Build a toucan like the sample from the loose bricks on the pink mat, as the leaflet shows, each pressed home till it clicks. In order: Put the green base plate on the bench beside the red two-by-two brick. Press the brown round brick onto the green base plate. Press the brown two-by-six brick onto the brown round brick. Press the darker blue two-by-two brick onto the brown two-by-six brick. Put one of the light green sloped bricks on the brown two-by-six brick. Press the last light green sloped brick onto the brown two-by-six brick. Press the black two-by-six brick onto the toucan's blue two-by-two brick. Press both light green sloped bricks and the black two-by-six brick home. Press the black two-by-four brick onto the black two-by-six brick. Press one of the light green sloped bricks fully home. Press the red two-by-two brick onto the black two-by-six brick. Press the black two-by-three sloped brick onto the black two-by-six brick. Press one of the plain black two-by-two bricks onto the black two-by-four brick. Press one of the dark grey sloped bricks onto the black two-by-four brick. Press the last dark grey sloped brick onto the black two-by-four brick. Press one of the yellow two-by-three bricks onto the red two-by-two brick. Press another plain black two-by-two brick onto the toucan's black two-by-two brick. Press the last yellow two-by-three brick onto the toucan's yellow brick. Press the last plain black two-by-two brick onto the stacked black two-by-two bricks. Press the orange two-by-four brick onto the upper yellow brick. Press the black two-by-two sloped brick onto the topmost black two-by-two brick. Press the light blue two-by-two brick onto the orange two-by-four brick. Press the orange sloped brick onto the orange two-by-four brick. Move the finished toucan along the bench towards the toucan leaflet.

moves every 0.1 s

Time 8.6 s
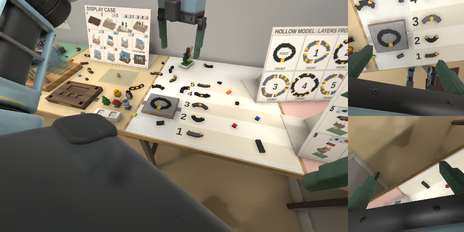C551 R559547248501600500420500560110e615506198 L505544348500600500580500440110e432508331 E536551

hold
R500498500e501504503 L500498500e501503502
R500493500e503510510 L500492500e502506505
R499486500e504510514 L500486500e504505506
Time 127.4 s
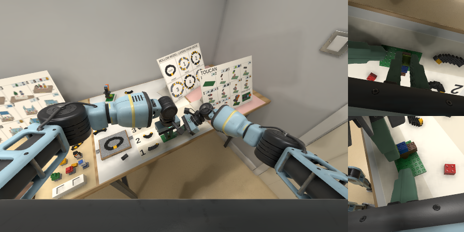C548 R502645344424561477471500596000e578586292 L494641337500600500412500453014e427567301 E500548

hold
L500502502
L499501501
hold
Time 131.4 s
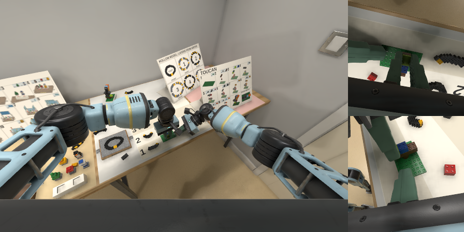C548 R502645345423559477471499596000e576587293 L493641338504600502411504455014e425568302 E500548

L495511506498500501500
hold
hold
L497506503500500502500
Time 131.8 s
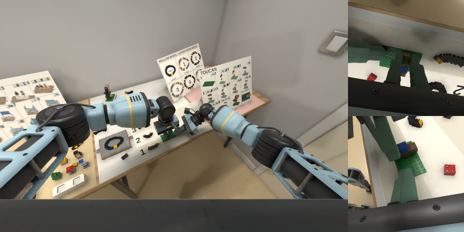C548 R502645345423559477471499596000e576587294 L493641338503600500411503455014e426568302 E500548

R501516499 L499501501500500503510
R501513499 L500500500500499503500
R501509499 L501499500
L501494501
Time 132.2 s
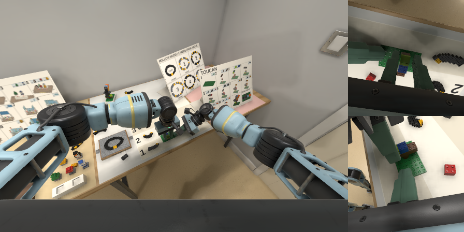C548 R502644344423560477471500596000e578586292 L493641337500600500411500454024e427567301 E500548

R501508499 L500487501
R501505500 L500477501500497500500
R504499500 L497468499499492500506
R514490503 L487462494499486500500e480478501
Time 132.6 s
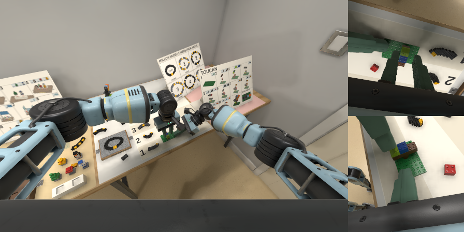C548 R502644343424561477471500596000e579586292 L493631337500600500414500449030e425562302 E500548

R523479507 L474462488500480500500
R522466508500504499500 L462469482500477500500
R516456505500508499500 L455479479499476500500
R510454494500510499500 L452488478499477500500
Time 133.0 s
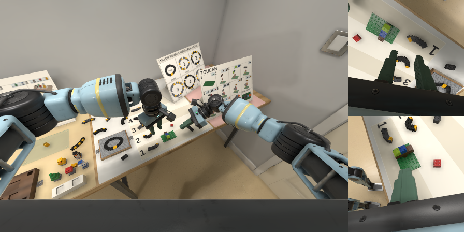C548 R511630346424562482477500597000e591579292 L478617330500600501434501425030e407555298 E500548

R506458483500511499500e544477488 L453492478499478500500
R506466472499511499500 L454494477499479500500
R506472463499512500500 L454494478499479500500
R507479456499512501500 L453495477499478500500e459494470
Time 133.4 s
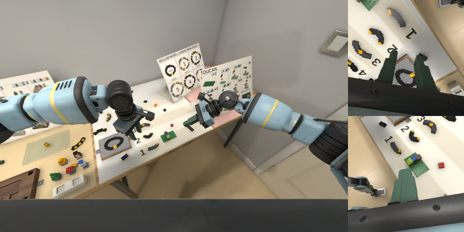C548 R514615336423564496495500600000e611570285 L458613321501600500462501408030e388553288 E500548

R507480452500512502500 L451493477499477500500e459492465
R506485456500510502500 L457494480499480500500e466494467
R504489466499507502500 L467495485499485501500
R503495480499504501500 L481498491499491501500
